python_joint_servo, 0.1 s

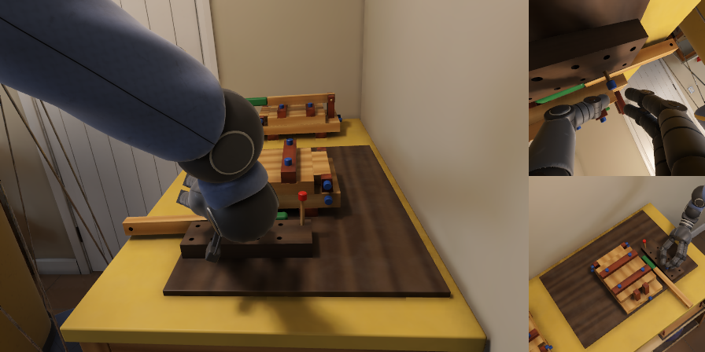R joints 60 66 -102 83 -35 58 -44, 595 -393 101, -12 91 -40, -88 9 47, 23, tips 0 -24 176, 15 22 178, -15 22 178. Torso joints 919. Base. Camera 606 -980 394, 12 91 -40, 98 -17 -8
arm.servo_j([1.041, 1.144, -1.777, 1.443, -0.614, 1.010, -0.770])
arm.gripper.move(0.023)
arm.move_thumb(0.000, -0.024, 0.176)
arm.move_index(0.015, 0.022, 0.178)
arm.move_middle(-0.015, 0.022, 0.178)
torso.move(0.919)
base.move(0.000, 0.000, 0.000)

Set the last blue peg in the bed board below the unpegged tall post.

arm.servo_j([1.030, 1.144, -1.769, 1.441, -0.604, 1.008, -0.761])
arm.move_thumb(0.000, -0.023, 0.176)
arm.move_middle(-0.015, 0.023, 0.178)
